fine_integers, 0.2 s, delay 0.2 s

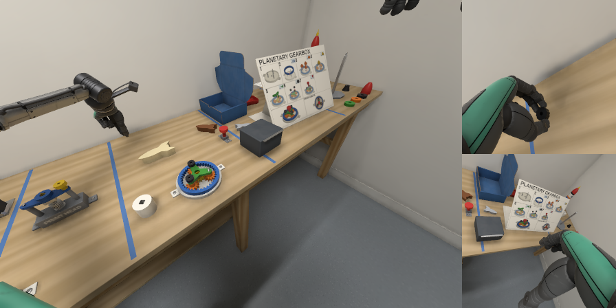R 520 -142 387, 0 1 -100, 99 16 0, 96, tips 15 -12 123, 21 106 124, 4 106 125, -13 107 122, -28 104 102. L 600 590 77, 1 1 -100, -52 -86 -1, 17, tips 15 -29 124, 24 -62 125, 6 -61 125, -9 -40 60, -21 -40 54. Base. Camera 204 24 386, 72 23 -66, 25 -97 -7
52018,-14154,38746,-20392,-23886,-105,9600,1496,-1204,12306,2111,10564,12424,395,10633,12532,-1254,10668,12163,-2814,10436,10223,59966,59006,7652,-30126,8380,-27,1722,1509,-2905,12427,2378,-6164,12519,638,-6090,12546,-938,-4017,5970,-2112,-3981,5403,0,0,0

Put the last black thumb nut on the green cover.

52054,-14138,38747,-20395,-23889,-110,9600,1492,-1201,12307,2113,10562,12425,393,10631,12533,-1256,10666,12164,-2815,10434,10224,57492,48979,9423,-30925,5401,44,239,1581,-4046,12105,2266,-5532,12335,609,-5497,12316,-992,-4022,5793,-2109,-4077,5233,-6,6,-1
